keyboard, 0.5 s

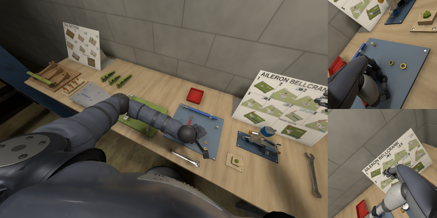R 486 254 212, -49 43 76, 87 29 40, 96, tips 15 -12 123, 21 106 124, 4 106 125, -13 107 122, -28 104 102. L 187 617 211, 0 100 0, -83 0 -55, 9, tips 18 -29 107, 18 -63 108, 6 -44 70, -10 -40 62, -21 -39 56. Base. Head 17 56. Camera 613, 0 83 56, 100 0 0

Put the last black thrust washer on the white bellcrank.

L> a11 r24 w5 q2 x9 middle 0 0 -3 ring 0 0 -2 little -1 -1 -2
